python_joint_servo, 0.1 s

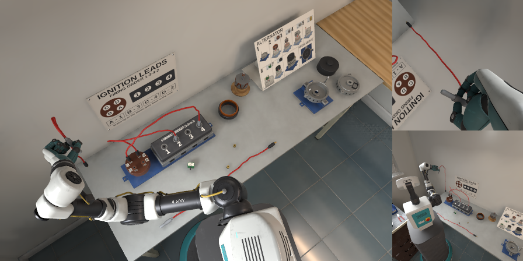R joints 69 7 85 -56 -109 -72, 457 -452 555, -38 -87 -31, 89 -24 -40, 0, tips 17 36 105, 19 56 107, 6 45 63, -10 43 56, -22 42 51. Torso joints 450. Base. Camera 158 -14 1374, -10 -42 -90, -97 24 -1
arm.servo_j([1.197, 0.130, 1.479, -0.974, -1.897, -1.251])
arm.gripper.move(0.000)
arm.move_thumb(0.017, 0.036, 0.105)
arm.move_index(0.019, 0.056, 0.107)
arm.move_middle(0.006, 0.045, 0.063)
arm.move_ring(-0.010, 0.043, 0.056)
arm.move_little(-0.022, 0.042, 0.051)
torso.move(0.450)
base.move(0.000, 0.000, 0.000)

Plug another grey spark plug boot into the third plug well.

arm.servo_j([1.152, 0.103, 1.587, -1.078, -1.896, -1.449])
arm.move_thumb(0.020, 0.050, 0.098)
arm.move_index(0.022, 0.040, 0.097)
arm.move_ring(-0.011, 0.043, 0.055)
arm.move_little(-0.021, 0.042, 0.050)
base.move(0.000, 0.000, 0.001)
